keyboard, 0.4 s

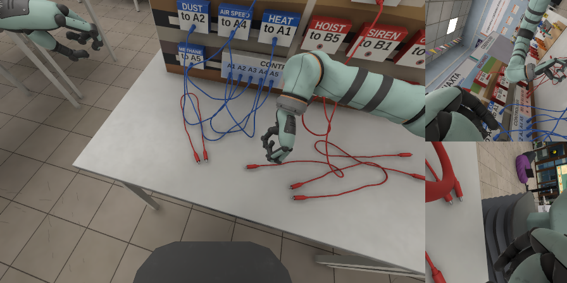R 131 409 220, -50 87 -6, 11 0 -99, 7, tips 14 25 90, 15 53 91, 5 36 62. L -208 193 302, 40 87 30, -90 43 -7, 7, tips 15 -26 90, 15 -54 91, 6 -37 63. Base. Head 0 46. Camera 501, 0 85 52, 100 0 0

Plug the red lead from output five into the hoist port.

R> f31 s1
